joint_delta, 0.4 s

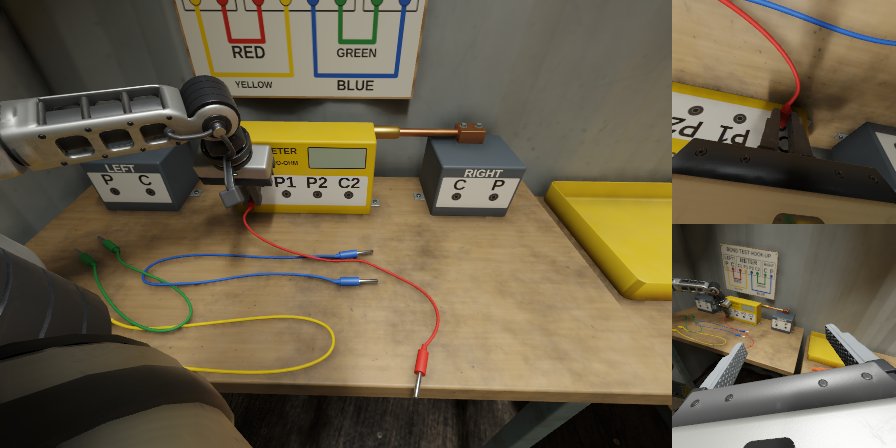R joints -14 58 78 127 -45 79 -36, 261 -318 366, 62 78 -13, 76 -54 36, 110. L joints 108 96 -110 120 -113 79 -117, 369 468 59, 29 23 -93, -61 80 1, 12. Torso joints 365. Base. Head 39 41. Camera 104 52 397, 59 48 -65, 63 -78 0

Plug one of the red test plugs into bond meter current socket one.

R500502498501499498500500 L498494499488491489498488 B500500500 E499500
